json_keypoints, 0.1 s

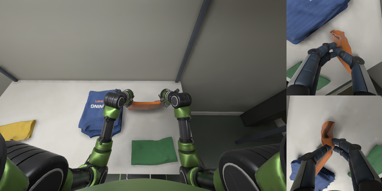R 491 -138 971, 22 0 -98, -79 -59 -18, 0, tips 0 -13 145, 12 2 146, -12 3 146. L 488 95 971, 21 0 -98, 78 -60 17, 0, tips 0 6 144, 12 -3 147, -12 3 143. Base. Head 0 57. Camera 102 0 1663, 54 0 -84, 0 -100 0
{"right": {"points": [464.9, -138.8, 1088.1, 498.9, -132.5, 972.7, 483.1, -144.3, 969.2], "thumb": [0.0, -12.8, 144.7], "index": [11.5, 2.0, 146.1], "middle": [-11.5, 2.9, 145.7]}, "left": {"points": [462.1, 95.2, 1088.2, 495.4, 88.9, 972.6, 479.8, 100.9, 969.2], "thumb": [0.0, 5.7, 143.5], "index": [11.5, -2.7, 147.2], "middle": [-11.5, 3.1, 143.3]}, "base": [0.0, 0.0, 0.000], "head": [0.001, 1.000]}

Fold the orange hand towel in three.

{"right": {"points": [485.2, -144.9, 1111.9, 520.9, -138.5, 997.1, 505.3, -150.5, 993.4], "thumb": [0.0, 15.9, 128.8], "index": [11.5, -19.8, 133.3], "middle": [-11.5, -18.1, 133.6]}, "left": {"points": [484.2, 89.8, 1112.5, 519.8, 83.2, 997.7, 504.3, 95.4, 993.9], "thumb": [0.0, -18.0, 128.6], "index": [11.5, 21.2, 132.8], "middle": [-11.5, 17.0, 135.0]}, "base": [-0.1, 0.1, 0.000]}
